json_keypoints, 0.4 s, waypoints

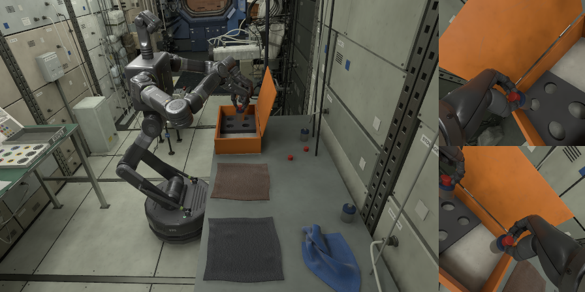R 484 -162 232, 0 0 -100, 97 24 0, 14, tips 16 32 124, 24 64 125, 7 58 125, -10 43 56, -22 42 51. L 515 95 176, 0 1 -100, -97 26 0, 15, tips 15 -29 124, 24 -59 125, 6 -60 125, -10 -43 56, -22 -42 51. Base. Camera 503 -1380 797, -10 83 -55, 99 7 -7
{"right": {"points": [484.1, -162.7, 352.4, 467.7, -166.5, 232.4, 500.4, -158.4, 232.4], "thumb": [15.8, 32.1, 124.0], "index": [24.2, 63.6, 125.5], "middle": [6.6, 58.0, 124.6], "ring": [-10.1, 42.8, 55.9], "little": [-21.9, 42.3, 50.9]}, "left": {"points": [515.5, 94.3, 295.8, 498.2, 99.8, 175.9, 532.5, 90.7, 175.8], "thumb": [15.3, -29.3, 123.8], "index": [23.6, -59.3, 125.1], "middle": [5.9, -60.4, 124.8], "ring": [-10.4, -43.4, 56.0], "little": [-22.1, -41.8, 50.8]}, "base": [0.0, 0.0, 0.000]}

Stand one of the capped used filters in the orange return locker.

{"right": {"points": [483.6, -161.5, 353.0, 473.9, -164.1, 232.9, 494.0, -159.1, 233.0], "thumb": [18.1, 49.0, 118.1], "index": [21.6, 46.7, 118.8], "middle": [6.1, 56.8, 124.1], "ring": [-10.5, 42.3, 56.4], "little": [-21.3, 41.5, 51.6]}, "left": {"points": [515.6, 94.4, 247.8, 505.5, 97.9, 127.9, 525.1, 92.6, 127.8], "thumb": [16.0, -48.5, 118.0], "index": [22.1, -51.1, 122.1], "middle": [6.0, -48.9, 119.6], "ring": [-9.7, -42.8, 55.8], "little": [-21.7, -41.8, 50.7]}, "base": [0.0, 0.1, 0.000]}
